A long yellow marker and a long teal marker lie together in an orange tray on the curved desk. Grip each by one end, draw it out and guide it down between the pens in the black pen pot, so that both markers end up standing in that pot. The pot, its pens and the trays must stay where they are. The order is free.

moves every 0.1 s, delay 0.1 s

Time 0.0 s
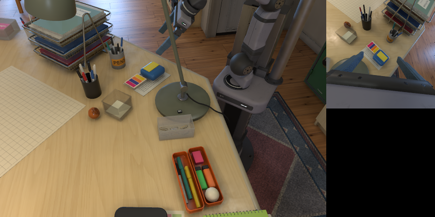C547 R501633466443581514507488599128e610596482

hold
R500498500
R500493500e500493500
R500487500e500485500
R500481500e500480500
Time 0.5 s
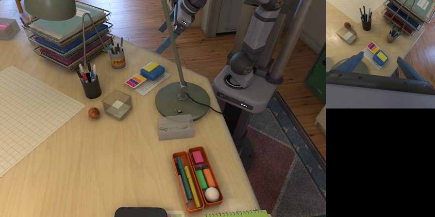C547 R501630466443581514507488599128e610593482

R500475500e499479500
R500473500e499479499
R500478500e499479500
R500479500e500479500
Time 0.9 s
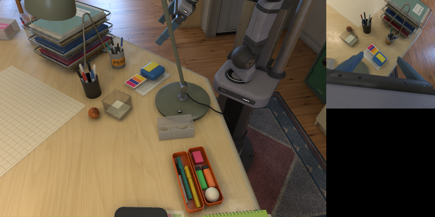C547 R501619466443581514507488599128e610584482

R500480500e500479500
R500479500e500479500
R500480500e500479500
R500479500e500479500
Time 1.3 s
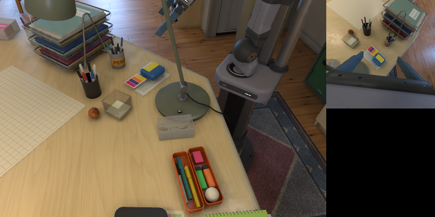C547 R501610466443581514507488599128e610575482

R500480500e500479500
R500479500e500479500
R500479500e500479500
R500480500e500479500
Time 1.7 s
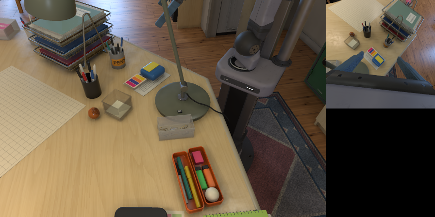C547 R501601466443581514507488599128e610565482

R500484500e501479500
R500490500e502484501
R500497500
hold
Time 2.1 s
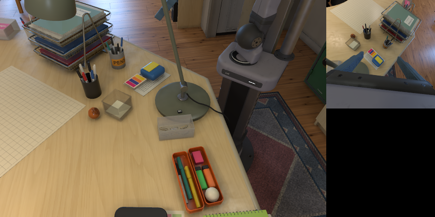C547 R501597466443581514507488599128e610559482

hold
hold
R500499500
R500501503500502499480
R500508511498507495500
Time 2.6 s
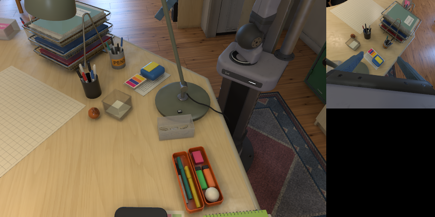C547 R501597466444581514507488599127e610559482

R502515518496513491474
R505519521494518489500
R510520519493521489480
R516520514491524490500
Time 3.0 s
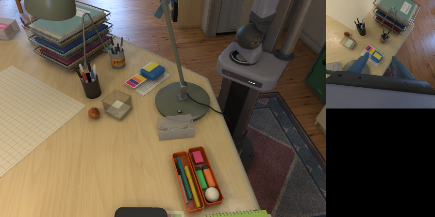C547 R502603473458589518527493596073e603558479

R521518507490526493480
R524515500489528495500
R524513493489528496480
R523512488490528496500
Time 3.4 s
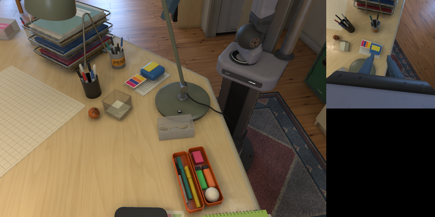C547 R512611475474595517562503579033e604558479

R523511484491528497490
R522510481491528497500
R521510479491529497500
R519511478491529496500
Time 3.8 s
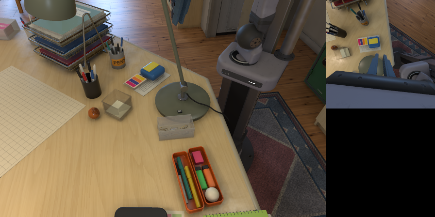C547 R521615468484598512588509546017e605558480

R518510476492529496500
R517509476492529496500
R517509475492529496500
R516509475493529496500
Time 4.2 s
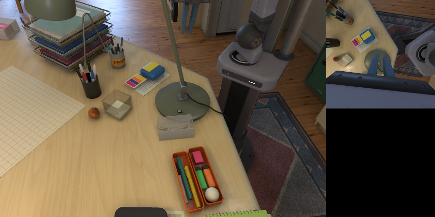C547 R529620458493600506600507504017e605558480

R516509473493529496500
R515509472493529496500
R514508471493529496500
R513508469493529495500
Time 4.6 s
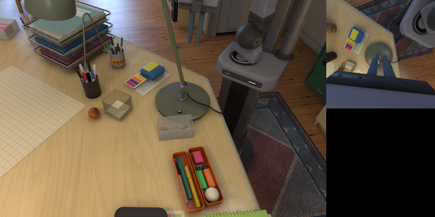C547 R535623447499600498592500462017e604558481

R513508467493529495500
R513507465494529495500
R514507463494529495500
R514507460493529495500
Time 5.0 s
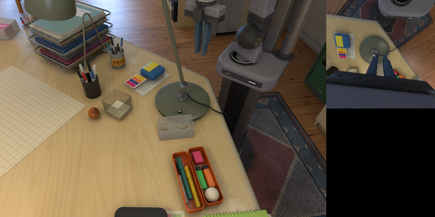C547 R541627432503599489568490427017e603558482

R513507459493529494500
R511508458493529493500
R507509457493528492500
R503511456494528491500
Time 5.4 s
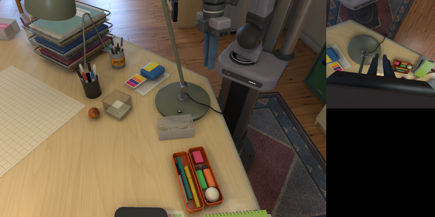C547 R546630414504598478530478407017e599558480

R499513456494528491500
R494516456495529490500
R489517456495529489500
R483520456495528489500
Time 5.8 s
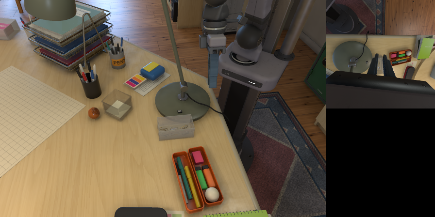C547 R545636396506595469487471405017e591558471

R479522456495528489500
R476523456495527490500
R474524456495527490500
R474524456495526490500
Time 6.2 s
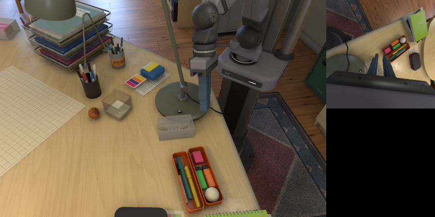C547 R536646377507592461446471421017e579563458

R474525457495526490500
R475526460495527489500
R478526466496526489500
R483524475497524490500
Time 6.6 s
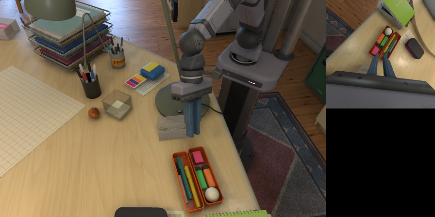C547 R526657360505588453416479450017e569571446

R489522484498520491500
R494518492499516492500
R497513497500512494500
R498506499500506497500
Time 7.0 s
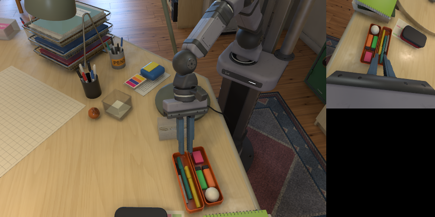C547 R522666353503587451404490475017e566575442

R500502500
hold
hold
R497503501
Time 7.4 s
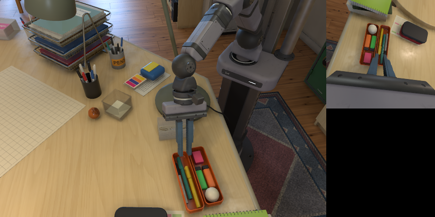C547 R522667353503587451403491478017e566575441

R495506502500501500500
R493508502
R494509502
R496508501
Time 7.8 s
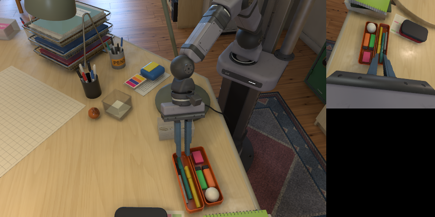C547 R520670354503587451403492479017e564576441

R499506501
R500508500
R500510500
R499511500
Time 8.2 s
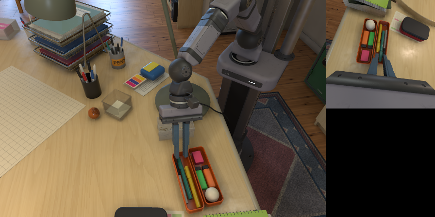C547 R519673354503587451403492479017e563577440

R499510500
R500506500
hold
hold
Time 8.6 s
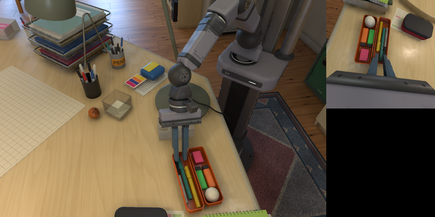C547 R519677354503587451403492479017e562578439

hold
R500501499
hold
R500502499
R500503500
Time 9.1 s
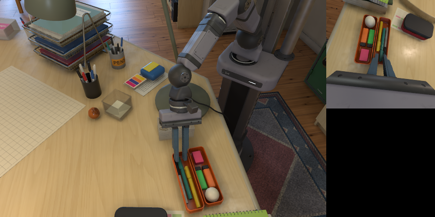C547 R519677354503587451403491479017e562578439

R500504500
R500505500
R500505500
R500504500
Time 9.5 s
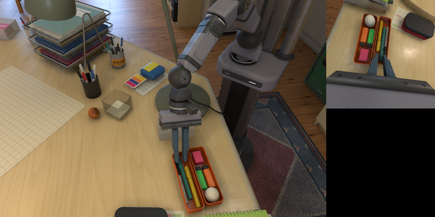C547 R519679354503587451403491479017e562579438

R500504500
R500504500
R500504500
R500500500
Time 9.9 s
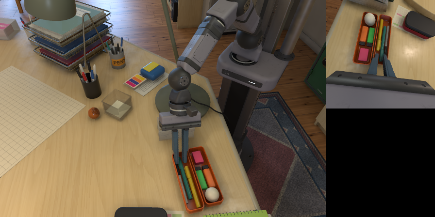C547 R519680354503587451403491479017e561580438

hold
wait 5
R500499500
hold
hold
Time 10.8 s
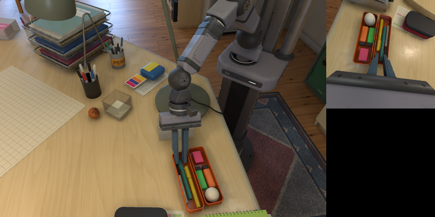C547 R519680354503587451403491479017e562579438

hold
R500500500500500500483
hold
hold
hold
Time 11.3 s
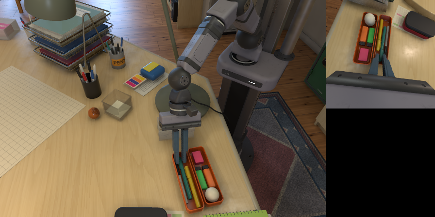C547 R519680354503587451403491479013e562579438

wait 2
R500486500
R501471501500499501500
R501463502500495504500
R502464504499491506500
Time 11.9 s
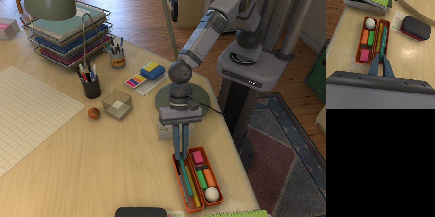C547 R520670354502587451403489476013e564576441

R504464509499487508500
R507464517500484509500
R511463525501483510500
R513465532502484510500
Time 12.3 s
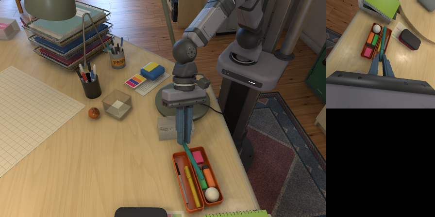C547 R522654361501587451413476456013e571568449

R515465537503484509500
R515465541503483509500
R515466543503483508500
R515467545504483508500
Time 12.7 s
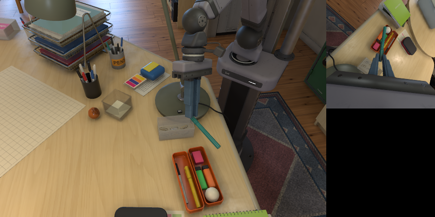C547 R529639378501589453430467436013e582561463

R513468546504484507500
R512469546503484507500
R510469546503484507500
R508469548503484507500
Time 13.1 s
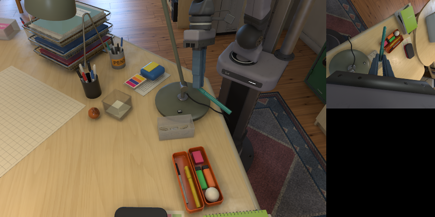C547 R534626397501590457451463421013e593558475

R505470549503485507500
R502472549503485507500
R497474550504486508500
R492475551505487508500
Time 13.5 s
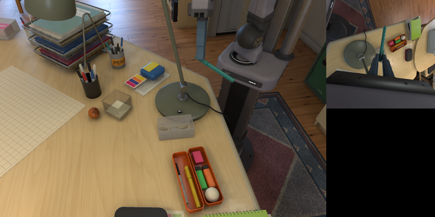C547 R535613418500592461474462411013e603558480

R486477551504488510500
R480480549503488511500
R469484545503489513500
R459488539502490515500
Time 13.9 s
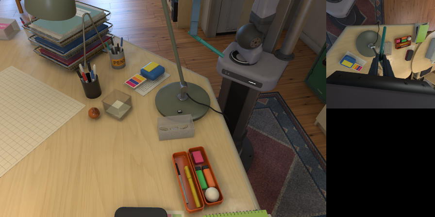C547 R527604439492593464497463407013e605558479

R450493532500491517500
R445496526500492518500
R442499520500493517500
R439500515500494517500
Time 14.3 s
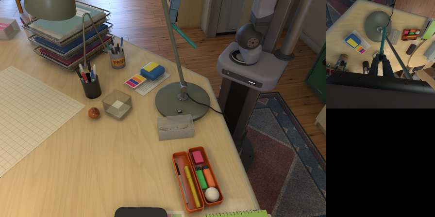C547 R505602450475589461518465408013e597558477

R439502510500494517500
R439502505500494517500
R439502499501494517500
R439502495501493516500
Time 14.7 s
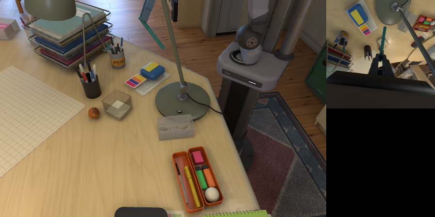C547 R480603453459581459534472410013e585559478

R439502492501493515500
R440502490501494515500
R440502489501494515500
R441501488501493515500
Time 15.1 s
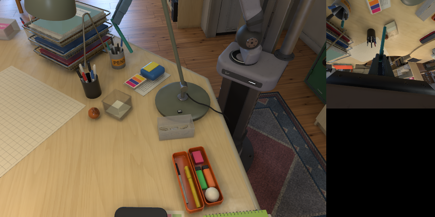C547 R455604449447572456548483414013e568564478

R442502488501492514500
R444504488502492514500
R453505489503491514500
R464505490503491512500
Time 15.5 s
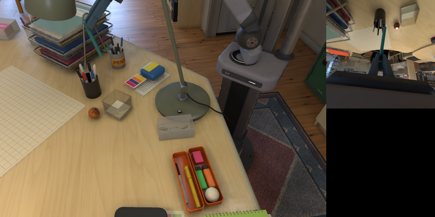C547 R433606445440563451561497421013e551574478

R478504494502492508500
R489504496502493505500
R497501499501495503500
R500500500
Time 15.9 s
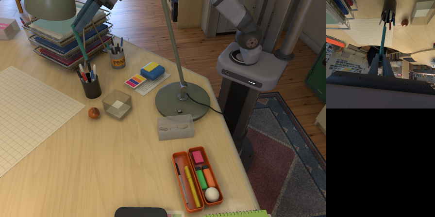C547 R427607443440560446569505428013e544579479

R500500500
hold
hold
hold
R500505495501500499500
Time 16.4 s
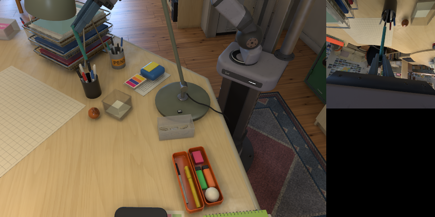C547 R427607443440559446569505428013e544580479

R500511490
R499517490501501499500
R499521493
R498526496
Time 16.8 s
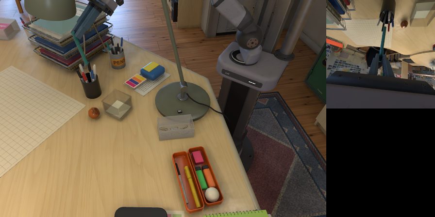C547 R426614440441561447569505428013e544579477

R497530497
R498533497
R498534497
R499531498
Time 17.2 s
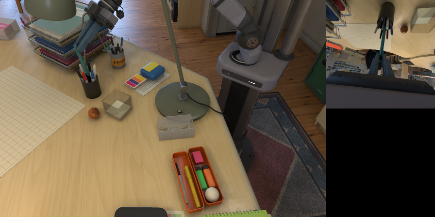C547 R425627438441561447569505428013e544580477

R499528498
R499525499
R499522499
R500518499
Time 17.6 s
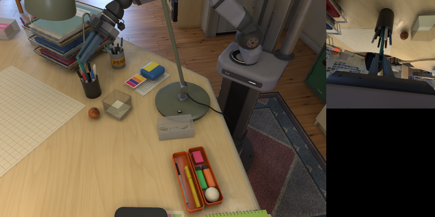C547 R425638438441561447569505428013e542581476

R500513499
R500508499
hold
R500500500
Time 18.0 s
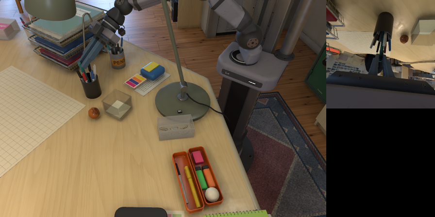C547 R425642437441561447569505428013e542582476

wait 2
R499502500
R499504500
R499506499
R499506499
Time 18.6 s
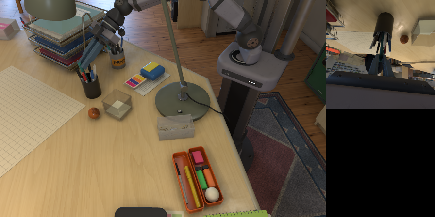C547 R425643437441561447569505428013e541583476

R499505499
R500505500
hold
R500501500
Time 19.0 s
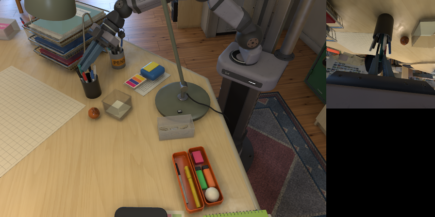C547 R425646437441561447569505428013e541583476

hold
hold
R500500500500500500510
R500500500500500500504
hold
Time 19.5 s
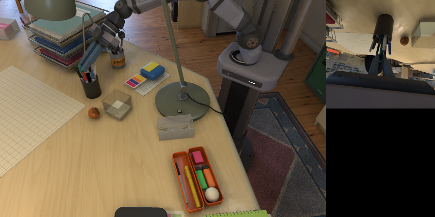C547 R424646437441561447569505428023e541583476

hold
hold
hold
R504488504
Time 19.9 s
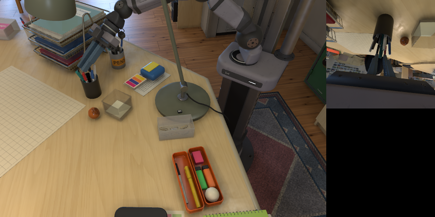C547 R424646437441561447569505428017e541583476

R510475507500500499500
R519467510499501497500
R527469511499503494500
R538474511499505490500
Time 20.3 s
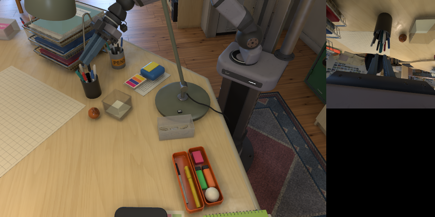C547 R430635440442562447568502427017e548576477

R548478511499507486500
R553482511500507485500
R553485510500506486500
R554487510500506486500
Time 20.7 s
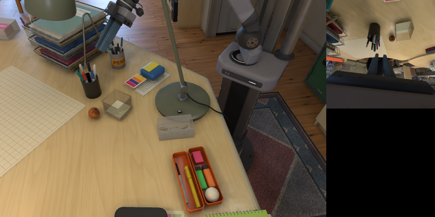C547 R450626445449572452560489421017e564565478

R555487509500506486500
R556488508500506486500
R556488508501506486500
R556489507501507485500
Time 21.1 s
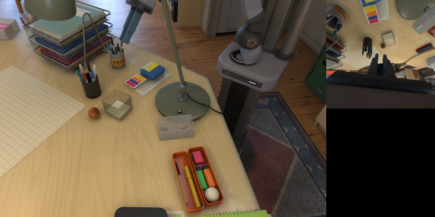C547 R474620449459580456549479415017e581560478

R557489505501508485505
R557490502501508485500
R557490499502508484508
R557491495501509483500
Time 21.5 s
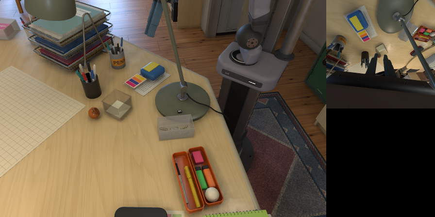C547 R498616450471588462533471410025e596558477

R556493490501510482504
R552495484501509483500
R548497478500510483503
R543500470499511483500
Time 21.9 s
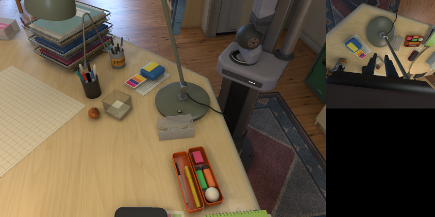C547 R520613445487593466512467406032e605558478

R537504463498511484504
R529508455496512486500
R521511449495513488503
R514515445494514489500
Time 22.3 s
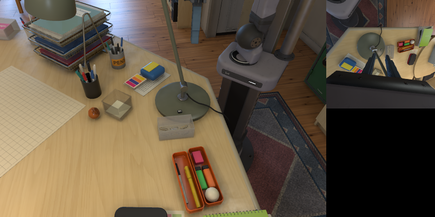C547 R535615429501593464487464407039e605558481

R507517445493514490500
R503519446493514491500
R500521447494515492500
R497523447495515492500
